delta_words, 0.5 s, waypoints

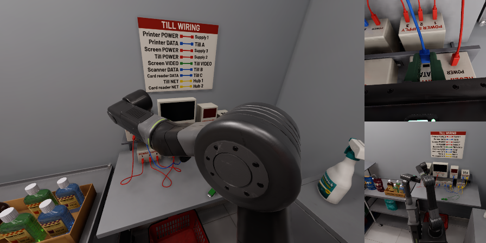R -180 309 514, -13 88 46, -96 0 -27, 16. Base. Head 60 24. Camera 1426, 0 41 91, 100 0 0

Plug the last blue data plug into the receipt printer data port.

R left 2 down 1 away 7 tipaway 3 close 16 B500500500 E499500
